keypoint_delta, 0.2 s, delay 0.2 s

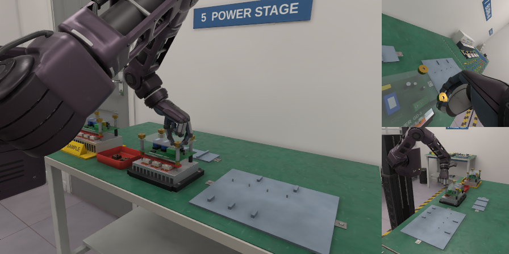R -31 199 634, 0 100 1, 99 0 -16, 14, tips 13 26 104, 20 53 105, 5 52 105, -9 36 47, -18 35 43. Base. Camera 324, 1 24 97, 100 -2 0

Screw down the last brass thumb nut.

R500499500493501481508501518t499495500i500505500m500505500r500499500l500500500 B500500500
